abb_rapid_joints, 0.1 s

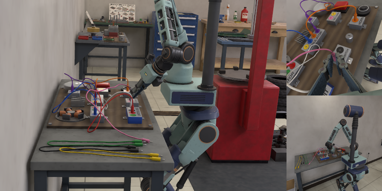R joints -35 27 44 129 -55 75 169, 269 212 79, 48 -48 -73, -77 -64 -9, 11. Torso joints 306. Base. Camera 440 2002 548, -12 -96 -25, -99 11 5
MoveAbsJ [-34.6,26.5,44.0,129.4,-54.6,74.9,168.6], vmax, fine, tool0;
g_MoveTo 10.7;
Set_torso [305.8];
Set_base [0.0,0.0,0.0];

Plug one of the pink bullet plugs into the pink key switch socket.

MoveAbsJ [-35.0,27.7,43.4,129.4,-55.5,74.3,169.5], vmax, fine, tool0;
g_MoveTo 0.0;
Set_base [-0.1,-0.1,0.0];
